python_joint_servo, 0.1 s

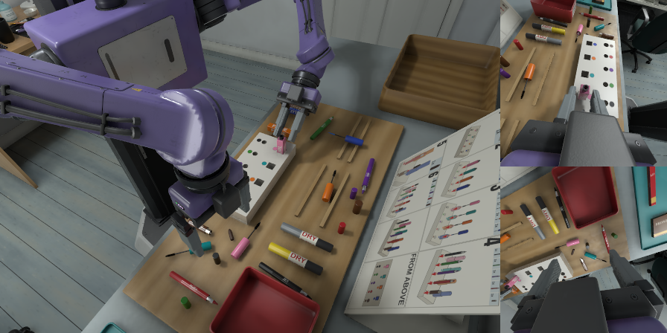R joints 138 26 40 90 110 86 -168, 540 -176 187, 0 0 -100, 0 -100 0, 94. L joints 117 75 49 126 -41 -41 -45, 429 140 92, 15 -76 -64, -98 -20 1, 30. Torso joints 657. Base. Camera 773 -312 610, -49 46 -74, 74 67 -7
right.servo_j([2.408, 0.448, 0.695, 1.564, 1.917, 1.499, -2.929])
right.gripper.move(0.094)
left.servo_j([2.041, 1.310, 0.854, 2.200, -0.715, -0.711, -0.793])
left.gripper.move(0.030)
torso.move(0.657)
base.move(0.000, 0.000, 0.000)

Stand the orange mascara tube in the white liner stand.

right.servo_j([2.405, 0.448, 0.695, 1.561, 1.917, 1.499, -2.932])
left.servo_j([2.117, 1.298, 0.854, 2.158, -0.651, -0.954, -0.441])
